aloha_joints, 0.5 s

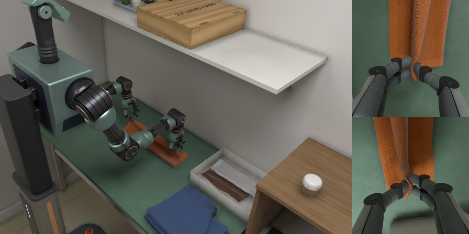R joints 20 -5 74 -1 -86 1, 561 -178 80, 15 8 -99, 99 0 15, 0, tips 0 -10 146, 12 5 147, -12 6 146. L joints 21 -4 74 1 -86 1, 568 189 87, 15 -8 -99, -99 0 -15, 0, tips 0 12 146, 12 -5 147, -12 -5 146. Torso joints 838. Base. Camera -430 -1092 1243, 60 56 -58, 70 -71 4
[0.367, -0.068, 1.295, 0.013, -1.506, 0.012, 0.00, 0.000, 0.012, 0.146, 0.012, -0.005, 0.147, -0.012, -0.005, 0.146, 0.347, -0.094, 1.300, -0.011, -1.493, 0.021, 0.00, 0.000, -0.010, 0.146, 0.012, 0.005, 0.147, -0.012, 0.006, 0.146, 0.838, 0.000, 0.000, 0.000]

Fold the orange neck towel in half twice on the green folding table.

[0.377, -0.069, 1.296, 0.013, -1.505, 0.012, 0.00, 0.000, -0.009, 0.136, 0.012, 0.011, 0.139, -0.012, 0.007, 0.140, 0.342, -0.095, 1.315, -0.012, -1.491, 0.019, 0.00, 0.000, 0.011, 0.135, 0.012, -0.011, 0.139, -0.012, -0.008, 0.140, 0.838, 0.000, 0.000, 0.000]
